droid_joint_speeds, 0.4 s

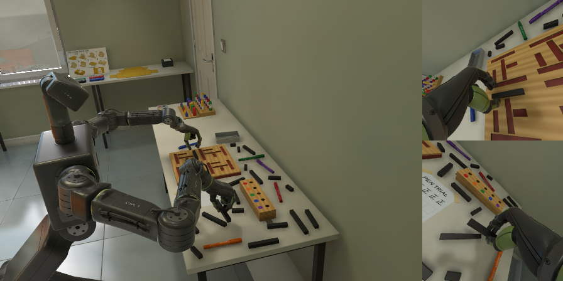R joints 80 48 -86 117 47 -77 72, 493 -153 86, 0 0 -100, 100 3 0, 10, tips 15 33 124, 23 59 125, 6 58 125, -10 42 57, -22 41 51. L joints 63 67 -65 89 57 -57 39, 562 432 66, 3 0 -100, -98 -21 -2, 27, tips 15 -26 124, 24 -68 125, 7 -68 125, -10 -40 65, -22 -39 59. Torso joints 325. Base. Camera 153 -1114 832, 28 86 -42, 94 -34 -7

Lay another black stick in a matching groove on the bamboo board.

[0.01, 0.00, 0.00, 0.00, 0.01, 0.00, 0.00, 1.00, 0.000, 0.000, 0.000, 0.000, 0.000, 0.000, 0.000, 0.000, 0.000, -0.001, 0.002, -0.002, -0.001, 0.002, -0.003, 0.15, -0.04, -0.10, 0.11, -0.31, -0.46, 0.78, 0.72, 0.000, 0.000, 0.000, 0.000, 0.000, 0.000, 0.000, 0.000, 0.000, 0.000, 0.000, 0.000, 0.000, 0.000, 0.000, -0.003, 0.000, 0.000, 0.000]
